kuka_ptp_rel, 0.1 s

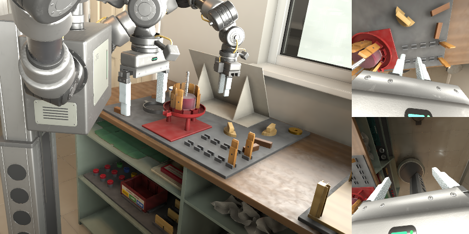R joints 161 51 -113 141 -79 52 -149, 300 -319 328, 1 0 -100, -58 -82 0, 110. L joints 127 16 -126 94 -64 34 8, 552 178 216, -1 0 -100, 40 -92 0, 28. Torso joints 680. Base. Camera 363 -1053 598, 1 93 -38, 100 2 8

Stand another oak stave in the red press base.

R: PTP_REL {A1 0.06, A2 -0.03, A3 0.00, A4 -0.07, A5 -0.06, A6 0.07, A7 -0.08}
L: PTP_REL {A1 -1.58, A2 -3.56, A3 -1.19, A4 -4.52, A5 1.31, A6 1.20, A7 -9.60}
